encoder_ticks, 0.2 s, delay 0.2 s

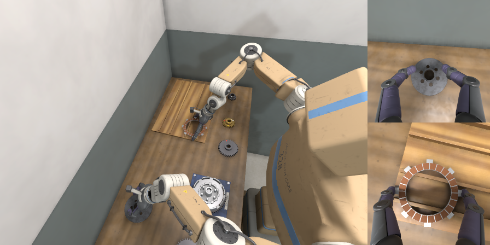R joints 105 56 -117 117 -57 -22 -127, 446 -343 21, 44 2 -90, 4 -100 0, 126, tips 0 -77 144, 0 76 145. L joints 106 -3 -124 60 -50 -9 -111, 639 104 86, 64 1 -77, 2 -100 0, 54, tips 0 36 146, 0 -35 147. Torso joints 442. Base. Camera 360 302 896, 14 -60 -79, -99 -16 -5
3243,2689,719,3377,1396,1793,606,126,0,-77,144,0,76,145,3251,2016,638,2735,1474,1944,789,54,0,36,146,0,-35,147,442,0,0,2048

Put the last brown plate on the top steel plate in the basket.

3289,2665,746,3424,1333,1824,668,122,0,-70,147,0,67,148,3251,2017,638,2737,1475,1944,789,54,0,35,146,0,-36,147,442,0,0,2048
